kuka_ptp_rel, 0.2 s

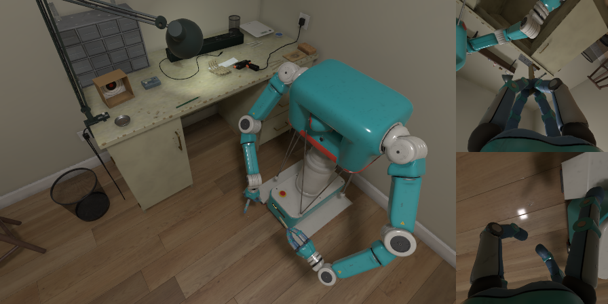R joints 47 17 -82 61 46 -57 -53, 368 -119 266, -2 -1 -100, -48 88 0, 22, tips 0 -18 111, 93 0 112, 0 17 111, -94 0 110. L joints 33 43 -55 59 -11 75 42, 424 191 514, 5 -99 10, 8 -10 -99, 3, tips 0 8 122, 5 0 122, 0 -9 123, -5 0 123. Torso joints 194. Camera 881 372 1540, -37 -52 -77, -82 57 1

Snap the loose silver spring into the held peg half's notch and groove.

R: PTP_REL {A1 0.46, A2 0.56, A3 0.69, A4 1.06, A5 -1.10, A6 -0.52, A7 0.51}
R: GRIP(22.2)
L: PTP_REL {A1 0.20, A2 0.60, A3 0.88, A4 1.24, A5 -0.42, A6 -0.48, A7 0.02}
L: GRIP(0.0)
SET_torso({t1 -18.2})
